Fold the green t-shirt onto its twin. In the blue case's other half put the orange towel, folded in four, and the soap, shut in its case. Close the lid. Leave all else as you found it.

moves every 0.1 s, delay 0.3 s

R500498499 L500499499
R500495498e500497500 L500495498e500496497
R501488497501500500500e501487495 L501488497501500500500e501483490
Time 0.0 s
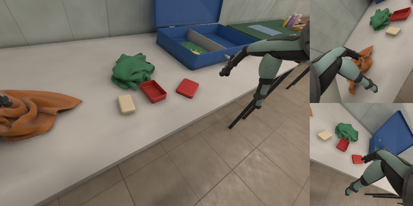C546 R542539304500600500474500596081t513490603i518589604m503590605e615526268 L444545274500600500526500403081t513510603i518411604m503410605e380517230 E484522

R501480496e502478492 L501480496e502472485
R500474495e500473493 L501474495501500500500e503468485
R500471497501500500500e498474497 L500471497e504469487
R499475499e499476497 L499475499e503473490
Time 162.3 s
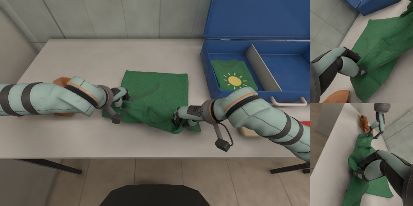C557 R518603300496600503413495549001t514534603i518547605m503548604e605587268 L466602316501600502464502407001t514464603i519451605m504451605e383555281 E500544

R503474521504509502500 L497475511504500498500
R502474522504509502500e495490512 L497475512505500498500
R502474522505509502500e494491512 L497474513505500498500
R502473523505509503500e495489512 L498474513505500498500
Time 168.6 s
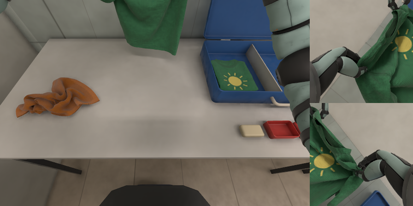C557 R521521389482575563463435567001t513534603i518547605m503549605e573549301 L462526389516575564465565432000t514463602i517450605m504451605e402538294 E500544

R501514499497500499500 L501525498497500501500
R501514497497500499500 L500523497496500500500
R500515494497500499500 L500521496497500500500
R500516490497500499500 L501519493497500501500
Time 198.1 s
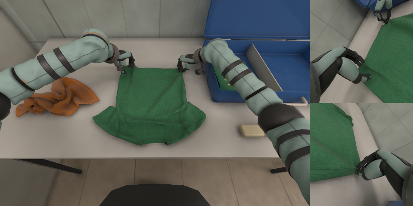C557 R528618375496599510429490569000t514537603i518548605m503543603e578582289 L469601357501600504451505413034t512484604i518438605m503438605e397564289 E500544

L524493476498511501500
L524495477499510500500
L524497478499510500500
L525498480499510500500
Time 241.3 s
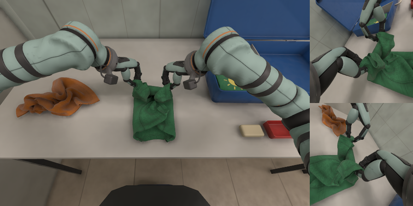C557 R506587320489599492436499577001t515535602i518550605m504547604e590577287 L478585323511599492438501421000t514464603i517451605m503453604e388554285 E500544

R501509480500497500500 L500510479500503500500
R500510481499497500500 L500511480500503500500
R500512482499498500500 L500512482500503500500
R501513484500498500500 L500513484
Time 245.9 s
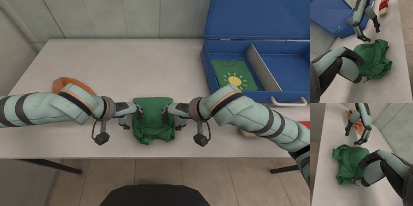C557 R509604298490599490425499566034t513516604i518563605m504563605e597590273 L477604298510599490427501432034t512484604i518437605m503437605e382566276 E500544

R504497528500513500500e494500505 L496497526500487501500
R504497531501515500500e492500507 L495497530500485500500
R505496532501515500500t500498500i500501500e492498508 L494497531501485500500
R505496532500515500500 L494497531501485500500
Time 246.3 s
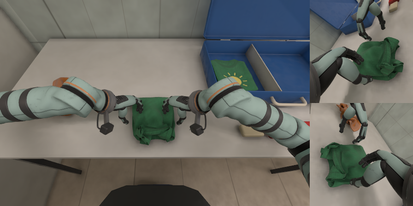C557 R510603308489599491436500577051t513508604i518571605m504571605e595589275 L476603308511599491437500422051t512492604i518429605m503429605e383565278 E500544

R504496531500515500500 L495496530500485500500
R504497528501513500500 L496496527500487500500
R504497524501511500500 L496497523501489500500
R503497517501509500500 L497497516501492500500
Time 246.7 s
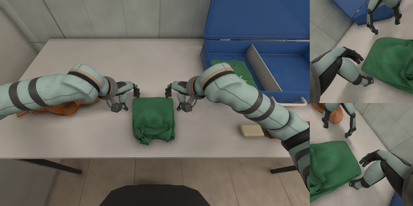C557 R512602323487599493455500590054t513506604i518573605m504573605e592587280 L473602322513599494457500410054t512494604i518427605m503427605e386564281 E500544

R501497510501505500500 L499498509501495500500
R500498504500502500500 L500498504501497500500
R500499500500501500500
hold
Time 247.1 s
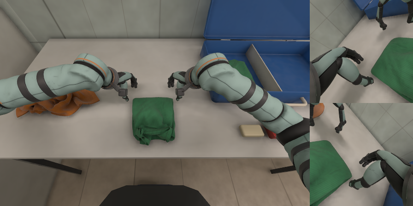C557 R513602331487599496467500595054t513506604i518573605m504573605e590586282 L472602330514599496469500405054t512494604i518427605m503427605e388564283 E500544

hold
R495507501t500503500i500498500m500497500 L506508501t500496500i500503500m500503500
R490516504t500506500i500495500m500495500 L511517504t500494500i500505500m500505500
R490520505m500495500 L512521505i500505500
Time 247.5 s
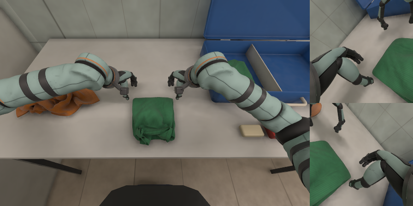C557 R513602331487599496468500595054t513506604i518573605m504573605e589586282 L472601331514599496470501405054t512494604i518427605m503427605e389564284 E500544

R491521503t500505500i500495500m500495500 L510521504t500496500i500505500m500505500
R495519501i500498500m500499500 L506519502t501495500i500503500m500501500
R499517499t500509499i500494499m500497499 L502516499500500500500t500499500m500502500
R500515499t500501500i500498500m500499500 L500514499t500495500i500503500m500502500
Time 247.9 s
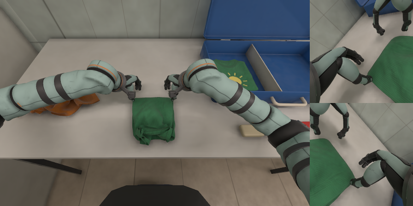C557 R509611333487599495468500595044t513511604i518568605m504568605e585590281 L476611333513599496470500405044t512489604i518432605m503432605e394570285 E500544

R500513499t500507499i500494499m500496499 L500513499t500501500i500501500m500501500
R500510499t500497500i500502500m500500501 L500510499
R500506499 L500506499i500499500
L500503499
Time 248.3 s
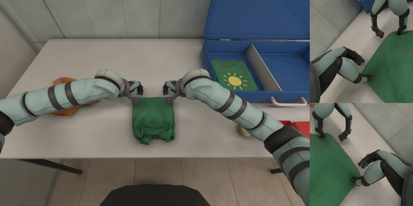C557 R508619334487599496468500595034t513517604i518563605m504565605e585594278 L477619333514599496470500405038t513486604i518435605m503434605e395575284 E500544

Rt500496501
hold
Rm500500499
Rt499501500i500499500m500497499 Lt499499500i500502500m500502500
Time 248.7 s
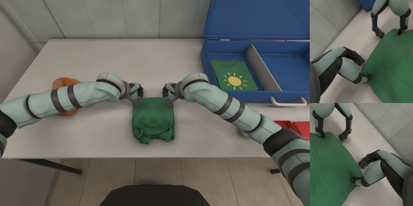C557 R508620334487599496468500595040t513513604i518566605m504566606e584595278 L477620334513599496470500405039t514486604i518435605m503434605e395576284 E500544

Rt500503499m500498499 Lt499498500m500501500
Rt500509499i500495500m500497500 Lt500492499i500505499m500503499
Rt500502500i500497500 Lt499498500i500502500m500502500
Rt500506500i500496500m500498500 Lt499494500i500504500m500502500
Rt499498500i500500501m499500500 Lt499501501i500499501m500500501
Rt499500500i500499500m500499500 Lt499497500i500502500m500501500
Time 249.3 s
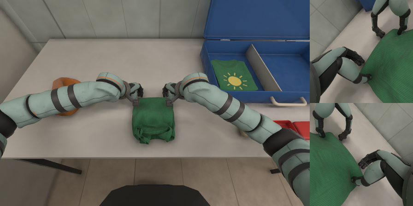C557 R508620334487599496468500595032t513518604i518562605m504563605e585595278 L477620334513599496470500405034t514484604i518438605m503437605e395576284 E500544

Rt499501500 L500501499t499500500
Rt500507499i500496499m500498500 Lt499498500i500503500
Rt500499500i501500500m500501500 Lt500490499i500507499m500503500
Rt500505500i500496500m500498500 Lt499500500i500501500m500501500
Rt500508498i500494499m500496499 Lt499497500i500502500
Rt501511498i499492499 Lt499493499i500504499m500503500
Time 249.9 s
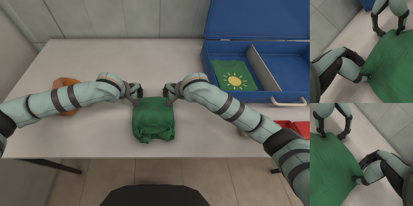C557 R508620334487599496468500595027t513521604i518559605m503561605e584595278 L477620334513599496470500405030t514483604i518442605m503438605e395576284 E500544

Rt501517495i499489497m500493498 Lt500486497i500509498m500505499
Rt501514496i500490498m500494499 Lt501481494i500512496m500507498
Rt501512496i500492497m500494499 Lt501483495i499511497m500506498
Ri500493498m500495499 Lt500487496i499509497m500505499
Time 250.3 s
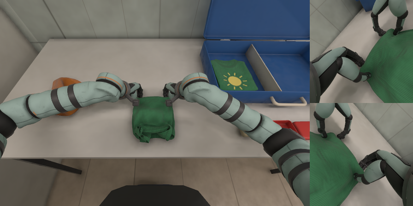C557 R508620334487599496468500595013t514530602i517553604m503557604e584595278 L477620334513599496470500405021t514477604i518446604m503441605e395576284 E500544

Rm500497500 Lt500491498
Rt500509497i500492498m500497500 Lt500490497i500509498m500504500
Rt500510497i500491498m500497500 Li500510497
Ri499490497m500496499 Lt500489496i500511497m500504499
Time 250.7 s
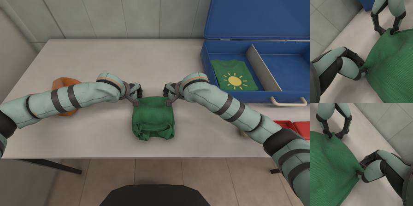C557 R508620334487599496468500595004t514534601i517550604m503551603e585595278 L477620334513599496470500405006t515468602i517451603m503447603e395576284 E500544

Rt501512496i499489497m500495499 Lt500488496i500511496m500504499
Ri499489496
Rt501513495i500488496 Lt500487495i499512496m500504499
Rm501495498
Rt501514494 Lt500487495m500504499
Ri499487495m501494498 Li500513495
Lt500486495m501504499
hold
Lt500485494i499513495m500504498
